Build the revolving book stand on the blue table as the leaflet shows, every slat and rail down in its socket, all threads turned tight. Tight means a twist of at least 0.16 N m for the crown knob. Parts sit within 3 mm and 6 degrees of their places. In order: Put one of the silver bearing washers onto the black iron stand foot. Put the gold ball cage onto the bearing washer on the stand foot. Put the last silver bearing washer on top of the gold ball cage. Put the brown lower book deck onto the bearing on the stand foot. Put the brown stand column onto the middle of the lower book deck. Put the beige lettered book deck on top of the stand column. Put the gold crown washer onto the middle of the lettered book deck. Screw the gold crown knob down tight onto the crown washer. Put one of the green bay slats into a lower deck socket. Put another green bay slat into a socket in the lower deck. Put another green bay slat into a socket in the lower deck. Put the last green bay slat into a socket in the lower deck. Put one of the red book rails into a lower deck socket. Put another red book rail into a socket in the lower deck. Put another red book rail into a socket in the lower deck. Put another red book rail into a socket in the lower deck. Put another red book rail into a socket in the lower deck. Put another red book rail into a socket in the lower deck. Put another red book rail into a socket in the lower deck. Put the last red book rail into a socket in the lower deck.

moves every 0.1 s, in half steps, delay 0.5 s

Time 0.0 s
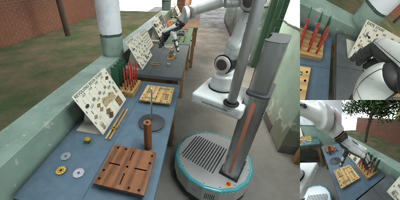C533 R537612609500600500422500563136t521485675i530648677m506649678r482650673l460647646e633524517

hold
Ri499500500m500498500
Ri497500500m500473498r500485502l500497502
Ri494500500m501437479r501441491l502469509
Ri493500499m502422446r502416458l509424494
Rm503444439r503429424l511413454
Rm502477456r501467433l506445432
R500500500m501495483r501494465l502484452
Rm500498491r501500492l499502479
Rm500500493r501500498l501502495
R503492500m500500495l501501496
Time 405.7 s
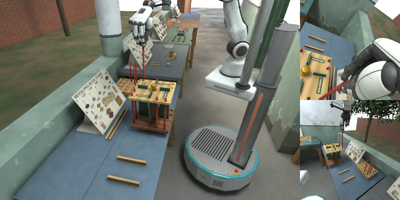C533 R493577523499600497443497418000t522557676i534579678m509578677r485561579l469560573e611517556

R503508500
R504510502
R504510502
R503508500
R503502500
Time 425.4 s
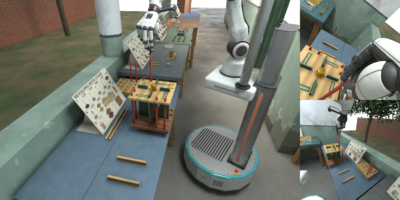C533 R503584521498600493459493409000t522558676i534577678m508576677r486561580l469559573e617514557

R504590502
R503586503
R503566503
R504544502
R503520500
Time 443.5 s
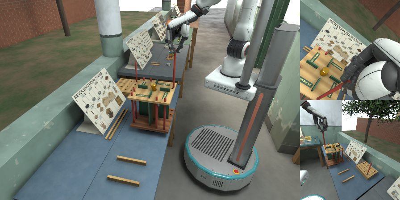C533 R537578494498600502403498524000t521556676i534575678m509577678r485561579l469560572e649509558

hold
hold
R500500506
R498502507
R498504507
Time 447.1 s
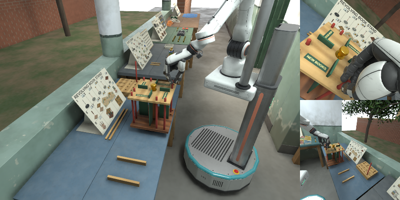C533 R536625495497600504403496524000t521556676i534575678m509577678r485561579l469560572e639510549

R501510502
R501510502
R501510502
R501510502
R501510502
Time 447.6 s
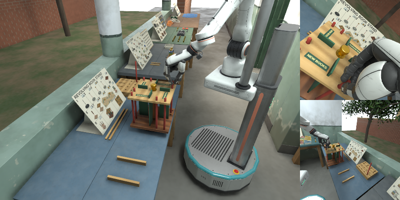C533 R536626495497600504403496524000t521556676i534575678m509577678r485561579l469560572e638510548

R501510502
R501510502
R501508502
R501508502
R503508503
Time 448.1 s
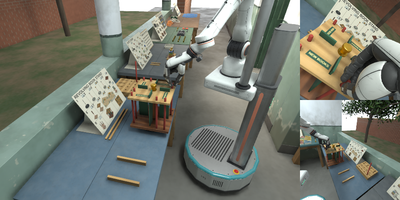C533 R536629495497600504403496524000t521556676i534575678m509577678r485561579l469560572e637510547

R503506503
hold
R501498502
hold
hold
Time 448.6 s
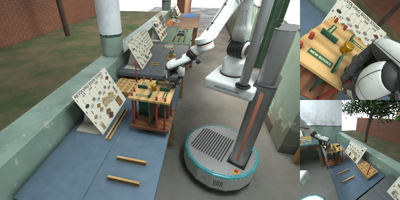C533 R536632495497600504403496524000t521556676i534575678m509577678r485561579l469560572e635510546

hold
hold
hold
Rt501507498i499497499m499497499r500500501l501499501
Rt500500499i500503500m500503500r500498506l501498505
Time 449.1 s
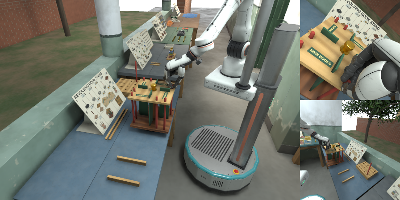C533 R536633495497600504403496524000t522556676i534575678m509577677r485561579l469560572e635510546

Rt500492500i501511501m500509500r501497512l501497509
Rt500489500i501511501m500511500r500499508l501498507
Rt500489501i500510500m500510501r500499504
Rt500495500i499504499m500504500r500500503l500500502
Rt500499500m500501500r500500503l500500502
Rr500500503l500500502
Rr500499502l501500502
R501496502
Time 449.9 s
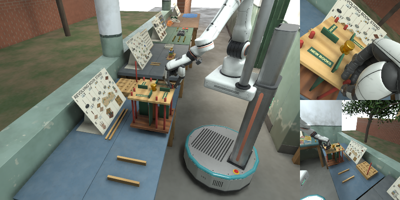C533 R536633495497600504403496524014t521549676i534585679m509584677r486558589l469556580e635510546

R501488502l501499502
R501474502
R499460508500502500500
R493450519500508500500
R478460545500516500500
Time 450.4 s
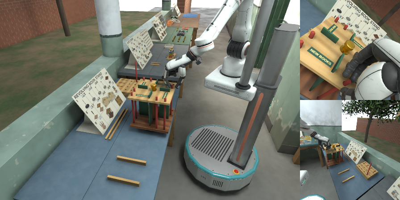C533 R536633495497600504403496524023t521545676i533588678m509588678r486557593l470556583e635510546

R458480580502520499500
R444498607502522499500
R438506618500520500500
R436508622500518500500
R437508621501518502500
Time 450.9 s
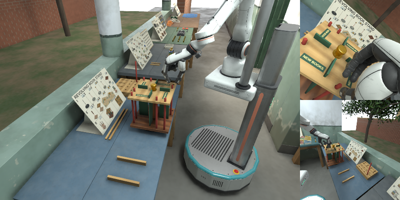C533 R535624498497600504404496528023t521545676i533588678m509588678r486557594l470555585e639510549

R436508620503518503500
R436508622503518503500
R434508624503518503500
R436510622503518503500
R437510621503520503500
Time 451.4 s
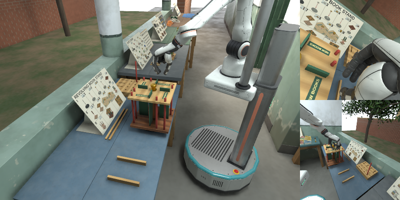C533 R519624528500600503411498545023t521545676i533588678m509588678r486557594l470555585e635510551

R436510622501520502500
R436510622501520502500
R436510622503522503500
R436510622501524504500
R437510621501524504500
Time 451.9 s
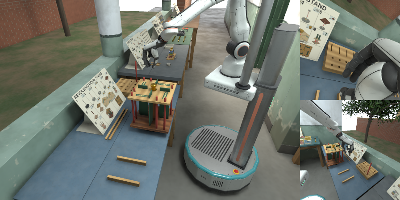C533 R501627561501600503419499559023t521545676i533588678m509588678r486557594l470555585e622513553

R439514620501530504500
R442518612500536503500
R454530591500534503500
R472544560501526504500
R489546530504516505500
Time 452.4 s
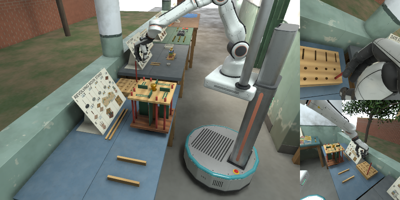C533 R483630594502600501433500574023t521545676i533588678m509588678r486557594l470555585e604521561

R496536511
R500522500
hold
hold
hold
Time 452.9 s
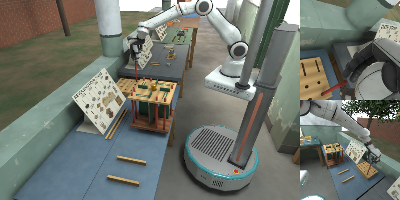C533 R471639617501600499456502590023t521545676i533589678m509588678r486557594l470555585e586535570

hold
hold
R504496499
hold
hold
hold
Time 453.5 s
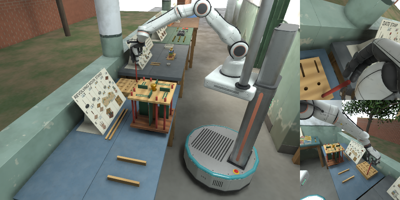C533 R471643618500600500457500590023t521545676i533589678m509588678r486557594l470555585e583538570

R501498502t500502500i500499500m500498500
R501498504t500504500i500496500m500495500
hold
Rt500504500i500496500m500495500
Rt500503500i500496500m500495500
Rt500503500i500496500m500495500
Rt500503500i500496500m500495500
Rt500504500i500496500m500495500
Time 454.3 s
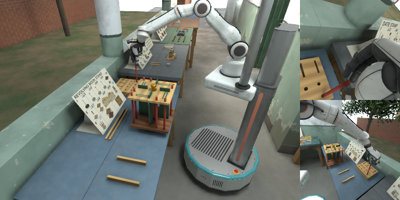C533 R471643618500600500457500590019t522546676i533587678m509586678r486557594l470555585e583538570

Ri500496500m500495500
Rt500501500i500495500
Rt500502499i500499499m500500499
Rt500506498i499499499m500499499r500500498l500501498
Rt501510497i499498499m500497498r500500496l501500496
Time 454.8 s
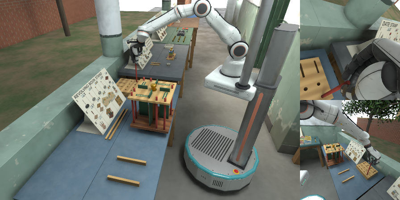C533 R471643618500600500457500590007t522552676i534581678m509579678r486557594l470555585e583538570

Rr500500496l501501496
Ri499495498m500496498r500500496l501501496
Ri499494498r500500496l501501496
Rr500500496
Rt500508498r500501496l500501497
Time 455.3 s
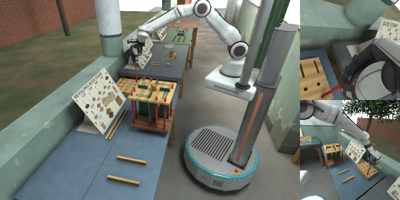C533 R471643618500600500457500590002t522553676i534579678m509575678r486557593l470556584e583538570

Rr500501496l500501497
hold
Rr499501496l500501497
R503494500
R503478500
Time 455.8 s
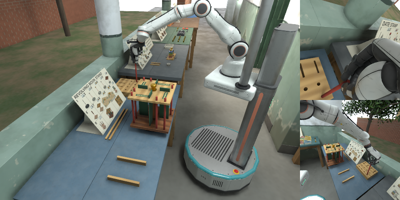C533 R471643618500600500457500590000t522555676i534578678m509574677r486557586l470557578e583538570

R503460500i498494498r500502499l500501499
R503444500
R507438496499500498500
R516422481r499502499
R529412460
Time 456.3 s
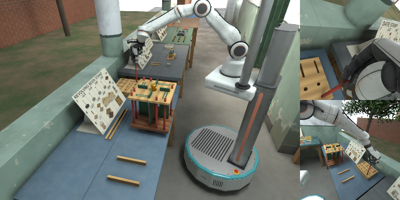C533 R471642618500600500457500590000t522556676i534579678m509574677r486558581l469559573e583538570

R545414433
R558426414
R564434402
R567442399
R568448398500496497500
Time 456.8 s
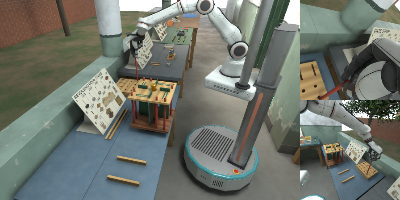C533 R472627616500600500457500590000t522556676i534579678m509574677r486560580l469560572e588533569

R568448395499492498500
R568450395500488497500m500498500
R568452395500486497500
R567454394500484497500
R567454394500482497500
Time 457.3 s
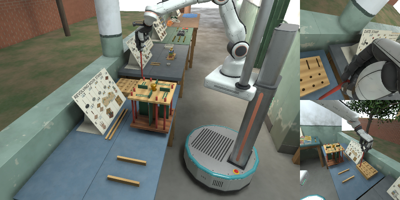C533 R486608593499600501457499590000t522556676i534579678m509574677r485561579l469560572e606519559

R569454392499480498500
R569456392499480498500
R567458394500480497500
R566458392500478497500
R566458392497478497500
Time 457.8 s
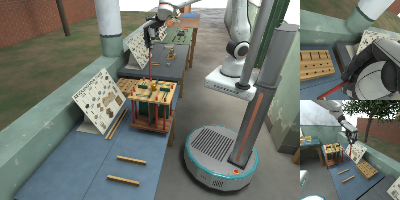C533 R504594565498600503447496585000t522556676i534579678m509574678r485561579l469560572e628511553

R567460394497480497500
R565464398499482498500
R559470406499482498500
R548482420497482497500
R536496438495484497500
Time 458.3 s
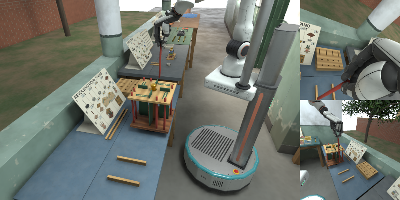C533 R521582535496600505432494573000t522556676i534579678m509574678r485561579l469560572e644509555

R523510465495490497500
R511518488
R503514500
hold
hold
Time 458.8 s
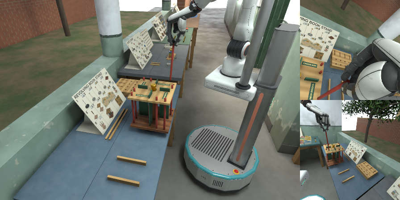C533 R537573508495600505420493560000t522556676i534579678m509574678r485561579l469560572e648509557

hold
hold
Ri499493497
R500498503
hold
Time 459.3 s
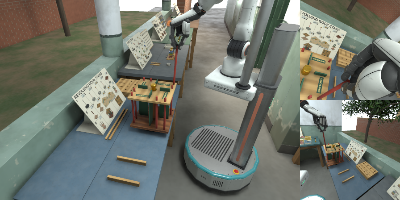C533 R540576503496600502418495557000t522556676i534579678m509574678r485561579l469560572e649509558

R500500503
hold
hold
R500502506502500499500
R499504508502500496500
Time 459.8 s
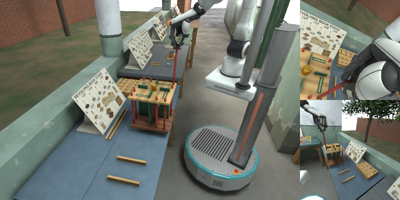C533 R540576503496600502418496557000t522556676i534578678m509574678r485561579l469560572e649509558

R499504508502500496500
R501504507502500496500
R501502504
hold
hold
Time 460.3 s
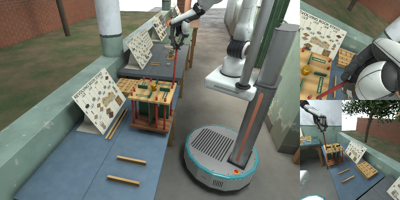C533 R540577504497600503418496557000t522556676i534578678m509574678r485561579l469560572e648509557

hold
R501500507
R499500511
R499500511
R499502508
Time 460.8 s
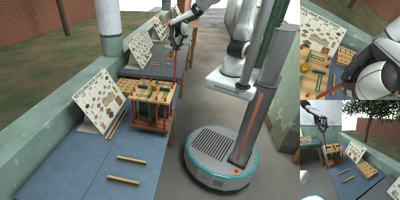C533 R540578505500600504418498557000t522556676i534578678m509574678r485561579l469560572e648509556

R500504506
R501504504
R501506504
R501508502
R501510502
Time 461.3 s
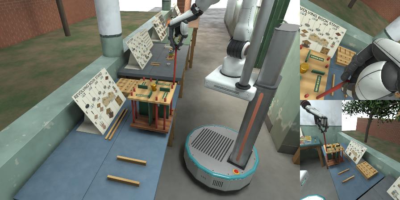C533 R539578506500600504418498557000t522556676i534578678m509574678r485561579l469560572e648509557

R501510502
R501510502
R501510502
R501508502
hold
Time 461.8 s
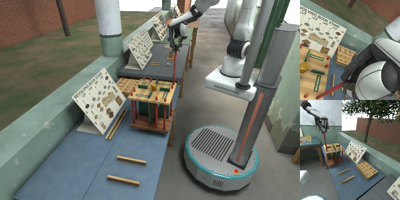C533 R539580507500600504418498557000t522556676i534578678m509574678r485561579l469560572e648509557

hold
hold
R501524504
R501550504
R501574502
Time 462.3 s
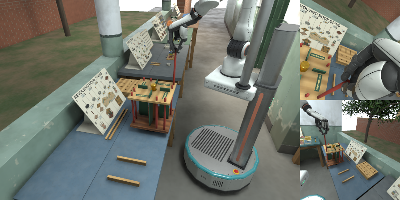C533 R539583507500600504418498557000t522556676i534578678m509574678r485561579l469560572e648509557

R501584502501500502500
R501590502
R501590502
R503590503
R503586503
